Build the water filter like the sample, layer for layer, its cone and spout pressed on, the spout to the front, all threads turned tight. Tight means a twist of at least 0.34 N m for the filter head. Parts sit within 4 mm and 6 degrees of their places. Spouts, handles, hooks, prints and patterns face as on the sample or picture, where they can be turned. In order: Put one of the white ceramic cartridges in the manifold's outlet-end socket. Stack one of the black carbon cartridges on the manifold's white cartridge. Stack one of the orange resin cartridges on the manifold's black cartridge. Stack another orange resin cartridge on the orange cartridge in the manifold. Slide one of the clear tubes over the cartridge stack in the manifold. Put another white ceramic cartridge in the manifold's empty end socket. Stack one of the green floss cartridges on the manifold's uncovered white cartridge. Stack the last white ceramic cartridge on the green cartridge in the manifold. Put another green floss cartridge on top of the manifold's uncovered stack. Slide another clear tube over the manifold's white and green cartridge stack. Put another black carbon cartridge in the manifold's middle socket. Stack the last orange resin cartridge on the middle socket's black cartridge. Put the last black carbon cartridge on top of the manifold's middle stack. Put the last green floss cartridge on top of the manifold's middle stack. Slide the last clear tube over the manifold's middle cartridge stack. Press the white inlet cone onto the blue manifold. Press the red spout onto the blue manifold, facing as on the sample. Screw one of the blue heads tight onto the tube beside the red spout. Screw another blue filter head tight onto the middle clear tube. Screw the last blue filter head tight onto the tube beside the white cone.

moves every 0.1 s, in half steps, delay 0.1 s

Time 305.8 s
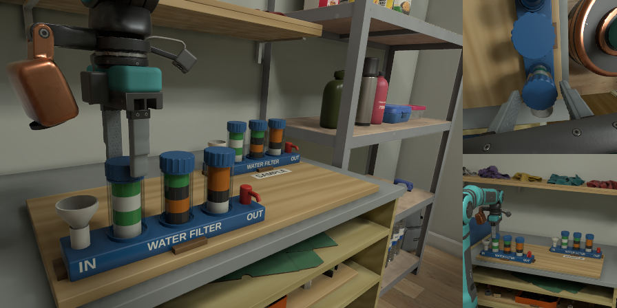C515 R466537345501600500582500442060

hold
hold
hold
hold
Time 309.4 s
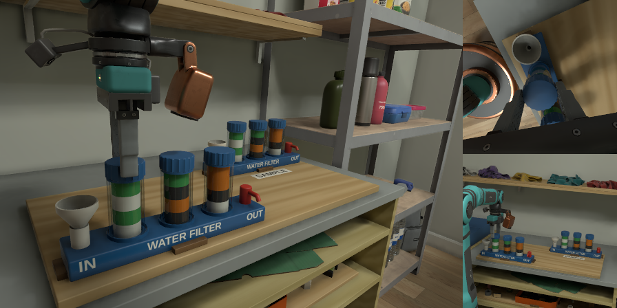C515 R466537345500600501457499590049

R503498499498548499500
R503498499498548499500
R502498499500542500500
R502498499500490500500
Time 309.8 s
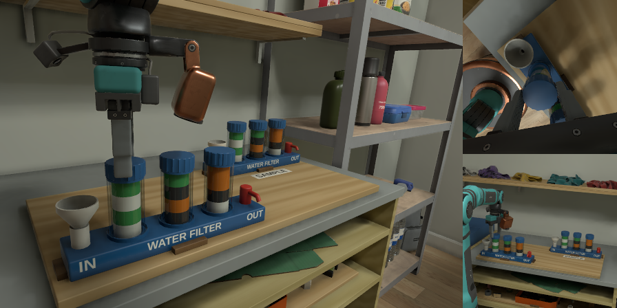C515 R466537345500600501480499598049

hold
hold
hold
hold
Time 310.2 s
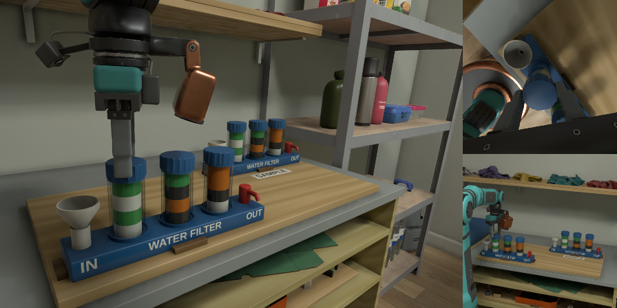C515 R466537345500600500475500597049

R500498500500514500500
R500498500500530500500
R500498500500532500500
hold
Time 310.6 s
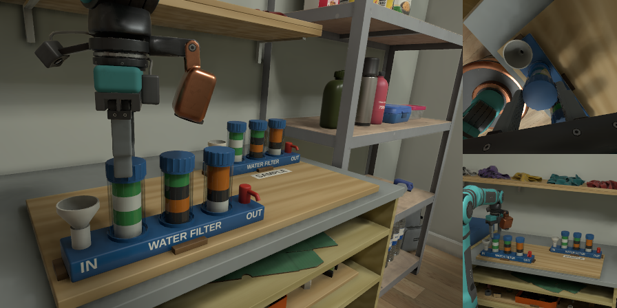C515 R466537345500600500478500598049

hold
hold
hold
hold
R502498498500506500511
